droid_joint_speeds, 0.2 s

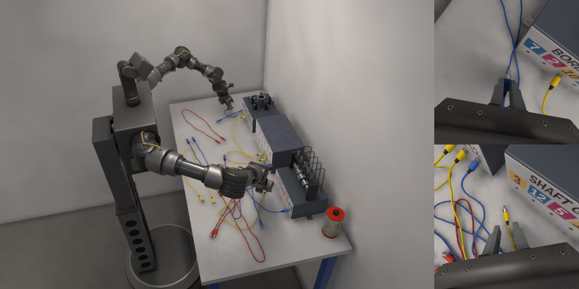R joints 90 41 -122 93 -31 -2 -90, 596 -252 62, 29 35 -89, 77 -64 0, 26. L joints 93 48 -123 82 -47 -11 -36, 619 469 67, 34 12 -93, 33 -94 0, 13. Torso joints 937. Base. Camera 145 -1315 1413, 15 72 -67, 97 -24 -4

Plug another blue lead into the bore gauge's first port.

[-0.01, 0.01, 0.02, 0.00, -0.01, 0.00, -0.01, 0.76, -0.08, 0.06, 0.01, -0.10, 0.29, 0.19, -0.85, 1.00, -0.002, 0.000, 0.000, 0.00]
